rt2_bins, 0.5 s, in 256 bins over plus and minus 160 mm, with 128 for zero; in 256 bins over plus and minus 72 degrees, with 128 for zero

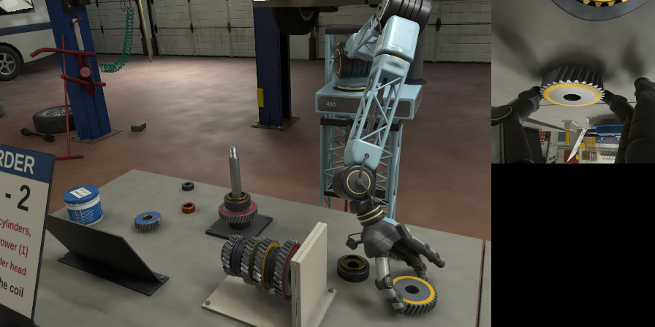R 820 324 952, 16 55 -82, -96 27 0, 99, tips 0 -64 176, 30 109 169, 0 59 178, -30 109 169. Base. Camera 1664 372 1628, -81 -44 -40, -45 89 -7

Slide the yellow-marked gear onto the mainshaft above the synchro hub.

0 121 115 175 128 128 127 113 128 128 128 128 122 131 128 128 128 128 122 131 128 128 128
